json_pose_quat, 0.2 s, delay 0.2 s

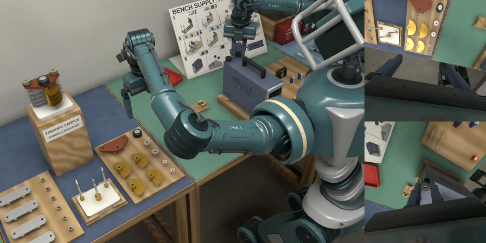R 489 -24 192, 1 -1 -100, -76 -65 0, 23. L 344 446 273, 0 0 -100, 0 -100 0, 110. Base. Camera -458 839 1001, 63 -40 -67, -57 -82 -4
{"right": {"position": [0.489, -0.024, 0.192], "rotation": [0.001, 0.909, -0.416, 0.005], "gripper": 0.023}, "left": {"position": [0.344, 0.446, 0.273], "rotation": [0.000, -1.000, -0.001, -0.001], "gripper": 0.110}, "base": [0.000, 0.000, 0.000]}

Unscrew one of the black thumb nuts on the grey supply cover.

{"right": {"rotation": [0.000, 0.994, -0.109, 0.003], "gripper": 0.018}}
